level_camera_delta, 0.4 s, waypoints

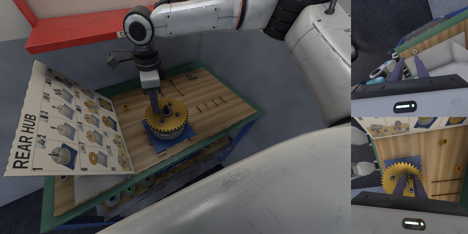R -76 356 329, 0 100 0, -22 0 98, 26. L -427 276 71, 10 99 1, -16 0 99, 36. Base. Head -24 52. Camera 500, 0 79 62, 100 0 0

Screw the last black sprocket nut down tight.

R500500500500449500500 L500500500501500500500 B500500500 E500500
